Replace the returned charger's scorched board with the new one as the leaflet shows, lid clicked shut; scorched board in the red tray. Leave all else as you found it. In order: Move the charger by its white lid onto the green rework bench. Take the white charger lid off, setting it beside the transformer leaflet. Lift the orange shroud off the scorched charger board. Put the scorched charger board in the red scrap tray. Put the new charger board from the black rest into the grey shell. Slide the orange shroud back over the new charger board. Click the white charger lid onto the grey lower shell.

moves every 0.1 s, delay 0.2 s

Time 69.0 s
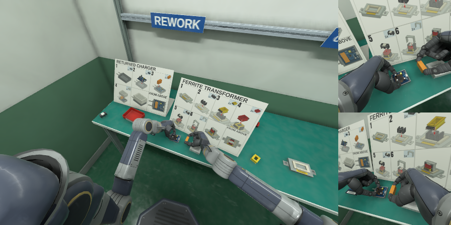C548 R523648339431564534545500590015t516526624i516567625m507545563r490543556l478542551e604614244 L503655349538591484460500408011t515472624i515437625m507456564r490458558l478458552e450636265 E514548

L500495499
L500494499
L500493499
L500494499
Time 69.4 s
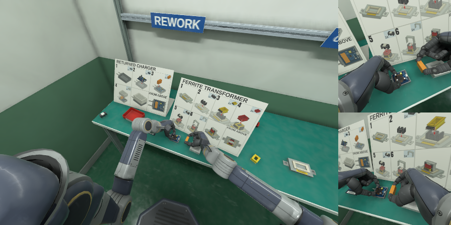C548 R523648339431564534545500590015t516526624i516567625m507545563r490543556l478542551e604614244 L503653349538591484460500408011t515472624i515437625m507456564r490458558l478458552e451636265 E514548

Rt499510498 L500496500
L499497500
L499498499
hold
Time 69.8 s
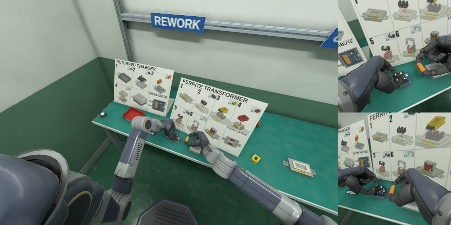C548 R523648339431564534545500590015t515526624i516567625m507545563r490543556l478542551e604614244 L503651349537591484460500408011t515472624i515437625m507456564r490458558l478458552e451636266 E514548

hold
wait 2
Rt502511497 L499496500
L497492501
L489488505500499500500
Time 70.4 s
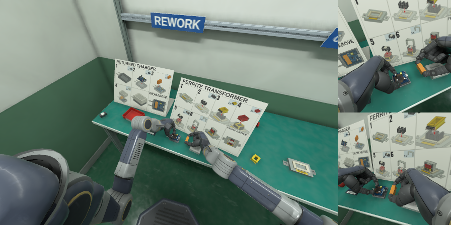C548 R523648339431564534545500590015t514526624i516567625m507545563r490543556l478542551e604614244 L503651349537591484460500408011t515472624i515437625m507456564r490458558l478458552e451636266 E514548

L480485511500498500500
L469486518500497500500
L460489523500496500500
L455492525500496500500
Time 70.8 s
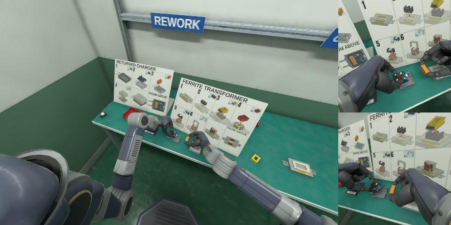C548 R523648339431564534545500590014t515527624i516567625m507545563r490543556l478542551e604614244 L494645355538591485463500407011t515472624i515437625m507456564r490458558l478458552e451635271 E514548

L454494526500496500500
L454496527500496500500
L453497527501495500500
L453498526501495500500
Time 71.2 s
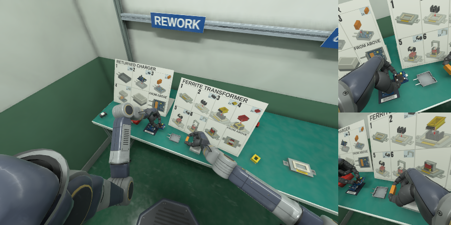C548 R523648339432564534545500590014t515527624i516567625m507545563r490543556l478542551e604614244 L477642365539591487468500405011t515472624i515437625m507456564r490458558l478458552e450633281 E514548

L454499526500496501500
L454501526500496501500
L454503526500495500500
L457505525500495500500
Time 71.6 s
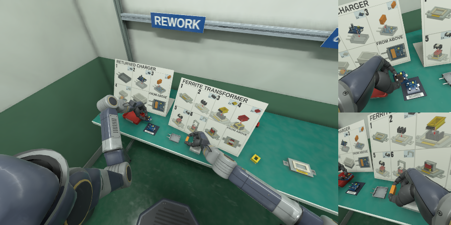C548 R523648339432564534545500590014t515527624i516567625m507545563r490543556l478542551e604614244 L454642379540591490475500403011t515472624i515437625m507456564r490458558l478458552e446628293 E514548

L462506522501496501500
L473504515501497501500
L483502508
L492501504
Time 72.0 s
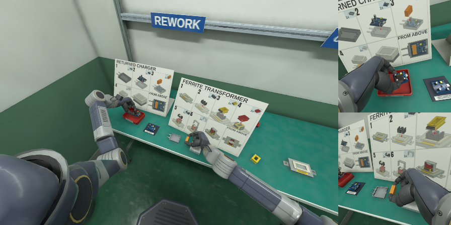C548 R523648338432564534545500590014t515527624i516567625m507545563r490543556l478542551e604614244 L438645388540591492481500402011t515472624i515437625m507456564r490458558l478458552e440623301 E514548

hold
hold
hold
hold
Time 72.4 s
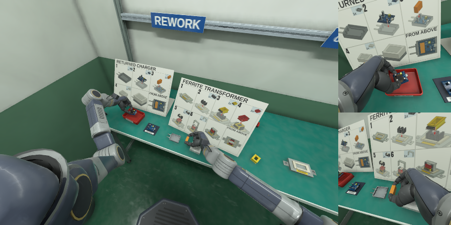C548 R523648338432564534545500590014t515527624i516567625m507545563r490543556l478542551e604614244 L435645390540591493481500402011t515472624i515437625m507456564r490458558l478458552e439622302 E514548

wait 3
L501498499
hold
L501499499
hold
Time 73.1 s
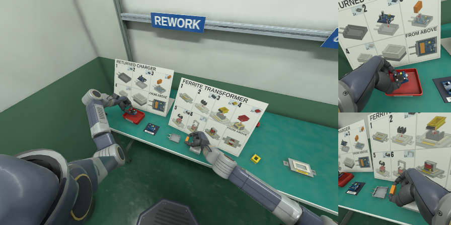C548 R523648339432564534545500590014t515527624i516567625m507545563r490543556l478542551e604614244 L436645390540591493482500402011t515472624i515437625m507456564r490458558l478458552e439622302 E514548

hold
L501502499t502492498i501507498
L503506499500499500500
L503513499
L502517499
